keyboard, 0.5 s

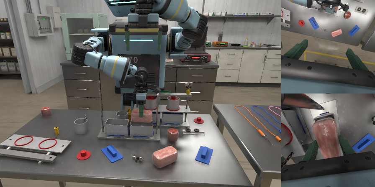R 5 442 893, 0 100 0, -7 0 -100, 57. L 11 84 740, 0 100 0, 100 0 -8, 110. Base. Camera 587, 0 35 94, 100 0 0

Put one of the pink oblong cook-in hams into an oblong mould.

R> f38 w1 x3
